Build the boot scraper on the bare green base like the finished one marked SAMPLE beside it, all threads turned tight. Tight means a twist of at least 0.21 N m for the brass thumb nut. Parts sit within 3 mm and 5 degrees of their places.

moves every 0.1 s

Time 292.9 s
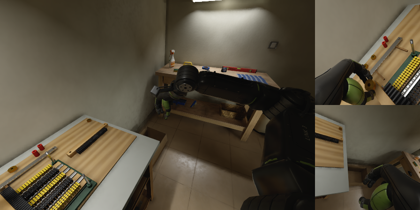C533 R506581360500600499450501587030t515524624i524569625m506569625r490540566l479539559e593546323 L355612297500600499575500434021t515471624i524434625m507435625r490457556l478459551e371558204

L500502499
L501502499
L501502499
L501502499
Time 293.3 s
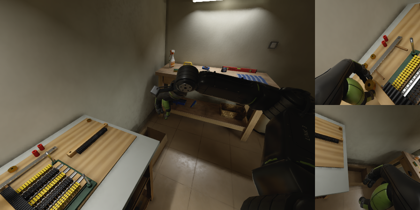C533 R506581360500600499450501587030t515524624i524569625m506569625r490540566l479539559e593546323 L355614297500600499575500434021t516471624i524434625m507435625r490457556l478459551e371558204

hold
L500500500
hold
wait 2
L500500500500503500500
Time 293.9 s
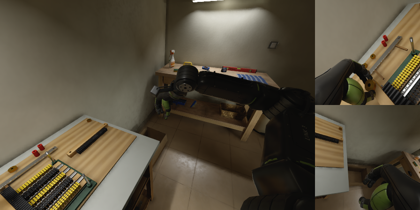C533 R506581360500600499450501587030t515524624i524569625m506569625r490540566l479539559e593546323 L355614297500600500575500434021t516471624i524434625m507436625r490457556l478459551e371559204

L500500500500517500500e500496493
L500500500500533500500
L500500500501539500500
L500500500501538500500
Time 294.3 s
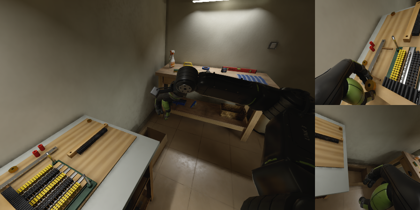C533 R506582360500600499450501587030t515524624i524569625m506569625r490540566l479539559e593546323 L355615297500600499542500409021t516472624i524435625m506437625r490457556l478459551e372558200

L500500500500537500500
L500500500500537500500
L500500500500537500500
L501500500501539500500e500514521
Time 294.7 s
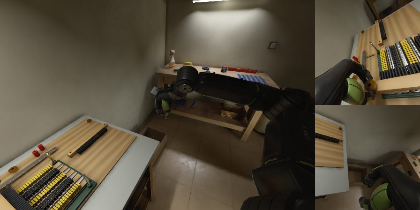C533 R506582360500600499450501587030t515524624i524569625m506569625r490540566l479539559e593546323 L355615297499600499488499401021t517472625i524434625m506437625r490457556l478459551e371560203

L501500500501535500500e501518524
L501500499500520500500
L501500499500506500500
hold
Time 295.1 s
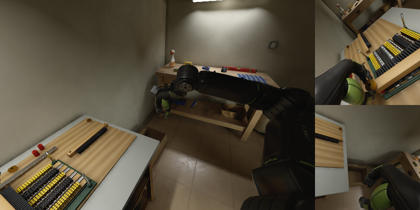C533 R506581360500600499450501587030t515524624i524569625m506569625r490540566l479539559e593546323 L355614297499600500457500410021t517472624i524434625m506437625r490457556l478459551e372564209

hold
Lt499490498i499505499m500502499
L502500499t500498500i500501500m500501500
L502500501t500502500i500498500m500499500
L503500502t500503500i500496500m500496500
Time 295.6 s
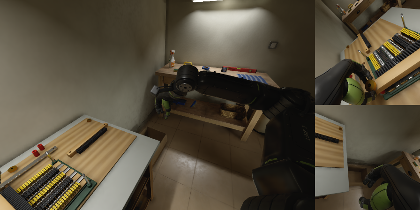C533 R506581360500600499450501587030t515524624i524569625m506569625r490540566l479539559e593546323 L355614298499600500457500410025t517474625i524433625m506436625r490457556l478459551e372564209

L504500503t500506500i500493500m500492500r500501501l500500501
L503499505t499506499m500492500r500502504
L498499507500495500500t499504499i500497500l501502505
L494498510500490500500t498501499r500501507l500501503
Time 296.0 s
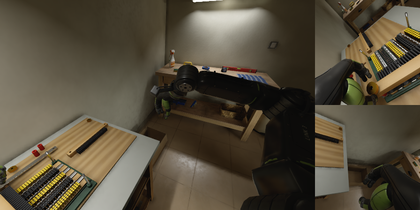C533 R506581360500600499450501587030t515524624i524569625m506569625r490540566l479539559e593546323 L355615300500600500461500408041t516483624i524427626m507428625r490459560l479460554e372564210

L495498513500488500500m500499500r500501505l501503504
L499498515500488500500t498496500r500501504l501502503
L504498514500488500500t499494500r500500502l501501503
L509499512500488500500t500491499r500500502
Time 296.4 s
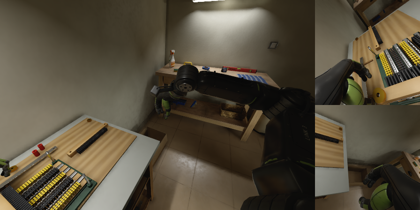C533 R507581360500600499450501587030t515524624i524569625m506569625r490540566l479539559e594546323 L354615306500600499479499402044t510486624i524427626m507427625r490460565l479462558e373564213

L512499506501487500500t503490499
L514498500501487500500t507490500l500500501
L514499493500487500500t511493501
L511500487499488500500t512500501l500499501
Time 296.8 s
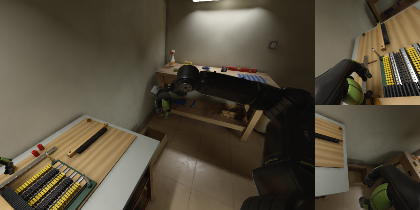C533 R507581360500600499450501587030t515524624i524569625m506569625r490540566l479539559e594546322 L359614306499600500497500400026t512468622i524427626m507427625r490460566l479462559e372563209

L504501483499487500500t511507502
L497502481500487499500t507510502
L490502483500487499500t502513502
L485501487499487500500t498512502
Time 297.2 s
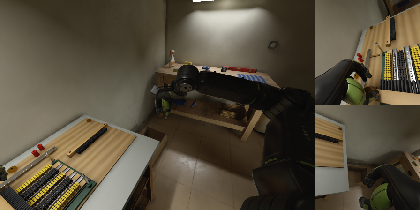C533 R506581360500600499450501587030t515524624i524569625m506569625r490540566l479539559e593546323 L357615300500600500517500401035t524477624i524427626m507427625r490460566l479461560e371562202

L484500494499488500500t495510501
L484500500500488500500t494505500
L487499506500488501500t493500500
L490498510500488501500t494497500
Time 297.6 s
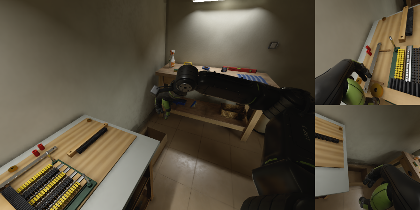C533 R506581360500600499450501587030t515524624i524569625m506569625r490540566l479539559e593546323 L350615301500600499535499406047t517489625i524427626m507427625r490460566l479461560e372562204

L495498513500488500500t495493500
L500499513500487500500t498490499
L505499511501488501500t502488499e500496512
L511498508501488500500t506489500
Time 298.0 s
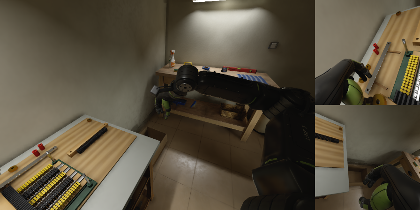C533 R506581360500600499450501587030t515524624i524569625m506569625r490540566l479539559e594546323 L349615306499600500552500414038t506480623i524427626m507427625r490460566l479461560e372561209

L515498502500488500500t509491500
L517499496500487500500t511498501
L515500489500487500500t511505502
L511501484499487500500t508511502
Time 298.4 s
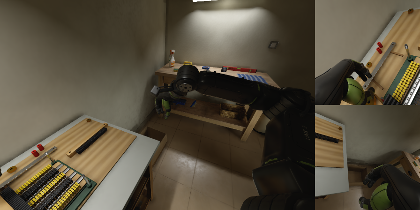C533 R507581360500600499450501587030t515524624i524569625m506569625r490540566l479539559e593546322 L354614304499600501567501426025t519467622i524427626m507427625r490460566l479461560e372560208

L504502481499488500500t504514503
L497502481499488500500t498515502
L491502484499487499500t495513502
L486501489499487500500t494509501
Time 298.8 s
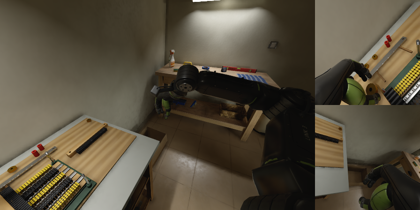C533 R506581360500600499450501587030t515524624i524569625m506569625r490540566l479539559e593546323 L352614298500600500580500440043t523485625i524427626m507427625r490460566l479461560e371561206

L484500495500488500500t493503500
L484500500500488500500t492498499
L487500505499488500500t492492499
L490500508500488500500t496486499
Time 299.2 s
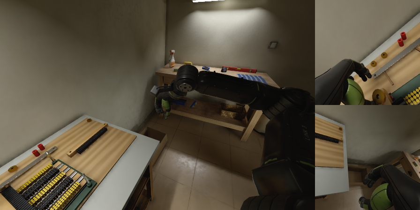C533 R506581360500600499450501587030t515524624i524569625m506569625r490540566l479539559e593546323 L346615299500600499590499455051t508493624i524427626m507427625r490460566l479461560e371561210

L496499510500488501500t501484499
L503499511500487501500t507484500
L510498509500487500500t511488500
L516499505500488500500t512495501
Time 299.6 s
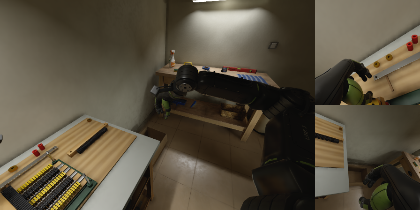C533 R506581360500600499450501587030t515524624i524569625m506569625r490540566l479539559e594546323 L347614302500600500596500473027t511469622i524427626m507427625r490460566l479461560e373562218

L519500498500488500500t511503501e502499511
Re499501501 L518500492500488500500t507508502e500497506
L514501487499488500500t502512502e500499502
L509502484499488500500t498513503
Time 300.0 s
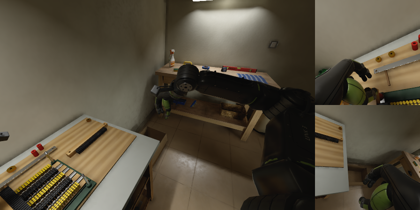C533 R507580360500600499450501587030t515524624i524569625m506569625r490540566l479539559e593545322 L353613299499600500600501491031t524473623i524427626m507427625r490460566l479461560e373560219

L505500488t495512502
L501500493499498500500t493509501
Lt492504500
Lt495500500
